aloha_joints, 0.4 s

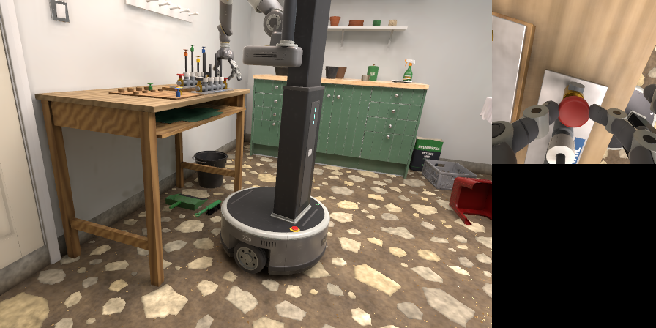R joints -2 43 -38 103 20 54 88, 542 -251 923, -1 -1 -100, -91 -42 2, 34, tips 0 -30 174, 30 94 176, 0 27 176, -30 95 176. Torso joints 801. Base. Camera -606 1357 999, 48 -81 -32, -85 -52 5
[-0.033, 0.752, -0.659, 1.804, 0.347, 0.936, 1.535, 0.22, 0.000, -0.030, 0.174, 0.030, 0.094, 0.176, 0.000, 0.027, 0.176, -0.030, 0.095, 0.176, 0.801, 0.000, 0.000, 0.000]

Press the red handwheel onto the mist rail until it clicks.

[-0.038, 0.744, -0.665, 1.806, 0.335, 0.949, 1.537, 0.12, 0.000, -0.004, 0.164, 0.030, 0.094, 0.176, 0.000, -0.011, 0.158, -0.030, 0.095, 0.176, 0.802, 0.000, 0.000, 0.000]
